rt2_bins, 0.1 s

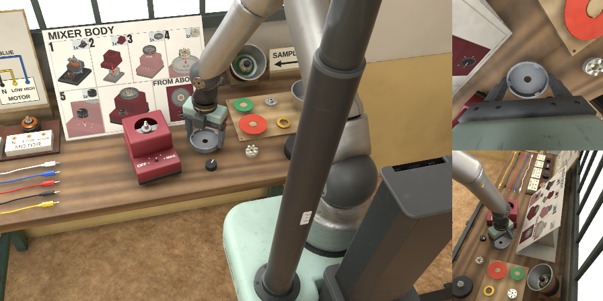R 426 187 21, 0 0 -100, -59 -81 0, 84. Camera -381 353 884, 64 -18 -74, -24 -97 3

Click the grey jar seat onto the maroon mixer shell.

0 128 128 131 128 128 128 83
